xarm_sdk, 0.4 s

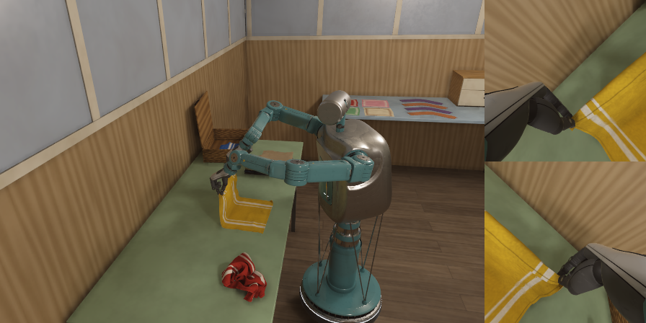R 588 -177 185, 0 0 -100, 94 -34 0, 0, tips 15 48 121, 22 57 126, 2 52 124. L 676 67 191, 0 0 -100, -94 34 0, 0, tips 15 -39 125, 17 -53 126, 6 -45 63. Base. Camera 701 1531 1040, -8 -90 -43, -99 11 -3
right.set_servo_cartesian([588.1, -176.6, 185.4, -180.0, 0.0, 70.2])
right.set_gripper_position(0)
right.move_thumb(15.3, 48.1, 121.1)
right.move_index(21.5, 56.6, 126.0)
right.move_middle(2.4, 51.6, 123.9)
left.set_servo_cartesian([676.3, 67.4, 190.7, -179.8, -0.1, -109.6])
left.set_gripper_position(0)
left.move_thumb(14.9, -39.0, 124.6)
left.move_index(16.6, -52.6, 125.9)
left.move_middle(6.4, -44.9, 63.0)
base.move(0.0, 0.0, 0.0)

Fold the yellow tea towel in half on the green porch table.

right.set_servo_cartesian([594.2, -178.4, 179.8, -180.1, -0.1, 70.2])
right.move_thumb(20.2, 74.6, 105.1)
right.move_index(19.3, 30.8, 113.0)
right.move_middle(4.4, 41.5, 118.2)
left.set_servo_cartesian([681.6, 65.5, 185.2, -179.7, -0.1, -109.6])
left.set_gripper_position(3)
left.move_thumb(20.2, -77.3, 103.1)
left.move_index(24.6, -13.2, 101.1)
left.move_middle(6.4, -45.0, 63.0)
base.move(0.0, 0.2, 0.0)
